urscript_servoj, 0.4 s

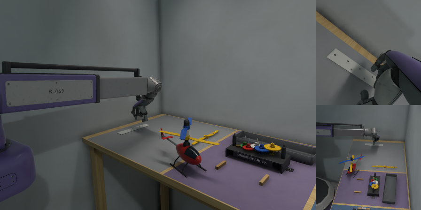R joints -1 85 264 36 -76 -82, 805 122 53, 1 -2 -100, 23 97 -2, 26, tips 16 17 107, 16 79 105, 6 37 86, -9 31 78, -18 33 70. Torso joints 608. Base. Camera -100 -628 399, 80 56 -22, 57 -82 -3
servoj([-0.0185, 1.4757, 0.264, 0.6212, -1.3314, -1.4276])
rq_move(184)
set_thumb([0.016, 0.017, 0.107])
set_index([0.016, 0.079, 0.105])
set_middle([0.006, 0.037, 0.086])
set_ring([-0.009, 0.031, 0.078])
set_little([-0.018, 0.033, 0.070])
set_torso([0.608])
set_base([0.000, 0.000, 0.0000])

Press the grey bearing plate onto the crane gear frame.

servoj([-0.0715, 1.4327, 0.283, 0.6448, -1.3154, -1.4637])
set_thumb([0.016, 0.017, 0.106])
set_index([0.015, 0.080, 0.105])
set_middle([0.006, 0.037, 0.087])
set_little([-0.018, 0.033, 0.071])
